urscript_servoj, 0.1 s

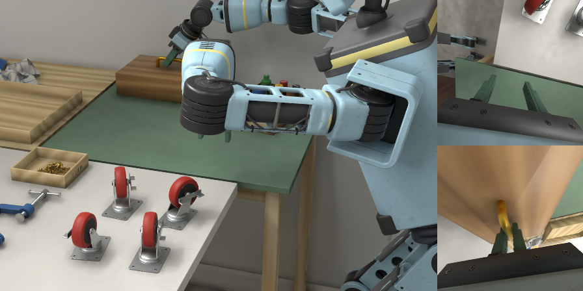R joints 118 28 -104 38 97 -49 8, 795 -354 962, 58 4 -82, -5 100 1, 12. L joints 125 39 -94 116 98 -89 -7, 434 146 987, 0 0 -100, 99 11 0, 58. Torso joints 419. Base. Camera -161 1634 1748, 33 -84 -44, -93 -37 1
servoj([2.0584, 0.4895, -1.8154, 0.6686, 1.6982, -0.8539, 0.1428]) # right
rq_move(228) # right
servoj([2.1877, 0.6816, -1.6395, 2.0270, 1.7079, -1.5473, -0.1220]) # left
rq_move(122) # left
set_torso([0.419])
set_base([0.000, 0.000, 0.0000])

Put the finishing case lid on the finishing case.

servoj([2.1119, 0.5279, -1.8245, 0.7639, 1.6638, -0.8856, 0.2143]) # right
rq_move(255) # right
servoj([2.1878, 0.6828, -1.6395, 2.0296, 1.7076, -1.5469, -0.1206]) # left
set_base([0.000, 0.000, -0.0002])
